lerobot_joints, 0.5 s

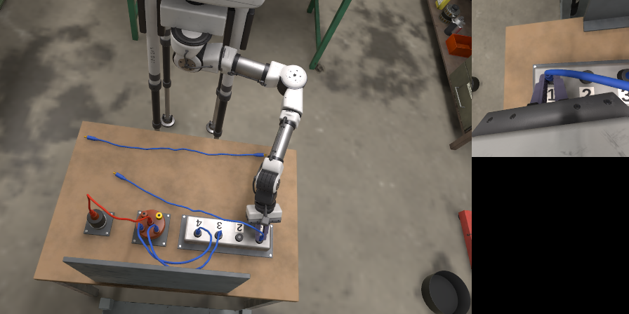R joints -84 94 101 100 -72 -47 -34, 786 322 88, 57 11 -82, 17 -98 -1, 14. Torso joints 645. Base. Camera 1092 66 1256, -45 11 -88, -7 98 16
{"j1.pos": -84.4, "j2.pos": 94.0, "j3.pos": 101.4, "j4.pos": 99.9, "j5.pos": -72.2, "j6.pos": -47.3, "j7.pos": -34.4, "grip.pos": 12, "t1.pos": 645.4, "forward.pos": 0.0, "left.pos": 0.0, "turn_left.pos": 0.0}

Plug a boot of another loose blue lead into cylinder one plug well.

{"j1.pos": -84.4, "j2.pos": 94.0, "j3.pos": 101.5, "j4.pos": 100.0, "j5.pos": -72.0, "j6.pos": -47.3, "j7.pos": -34.5, "grip.pos": 26, "t1.pos": 645.5, "forward.pos": 0.0, "left.pos": 0.0, "turn_left.pos": 0.0}
